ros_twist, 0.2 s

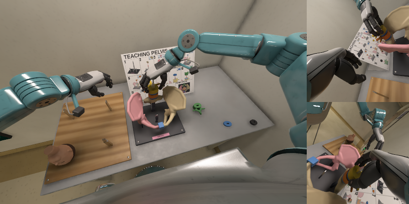R 465 -105 206, 2 11 -99, 0 99 11, 48, tips 15 14 124, 25 77 125, 6 78 125. L 499 100 220, 31 -11 -95, -66 69 -29, 32, tips 15 -23 125, 23 -70 126, 7 -70 125. Base. Head -15 55. Camera 143 -19 575, 55 -15 -82, -26 -97 0

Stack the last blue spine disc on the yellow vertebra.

right_twist: {linear: {x: 0.000, y: 0.000, z: 0.000}, angular: {x: 0.00, y: 0.00, z: 0.00}}
right_gripper: {position: 0.061}
right_thumb: {thumb_x: 0.000, thumb_y: -0.017, thumb_z: 0.000}
right_index: {index_x: 0.000, index_y: 0.019, index_z: 0.000}
right_middle: {middle_x: 0.000, middle_y: 0.014, middle_z: 0.000}
left_twist: {linear: {x: 0.000, y: 0.000, z: 0.000}, angular: {x: 0.00, y: 0.00, z: 0.00}}
left_gripper: {position: 0.031}
left_thumb: {thumb_x: 0.000, thumb_y: 0.000, thumb_z: 0.000}
left_index: {index_x: 0.000, index_y: 0.000, index_z: 0.000}
left_middle: {middle_x: 0.000, middle_y: 0.000, middle_z: 0.000}
cmd_vel: {linear: {x: 0.000, y: 0.000}, angular: {z: 0.00}}
head: {pan: 0.00, tilt: 0.00}
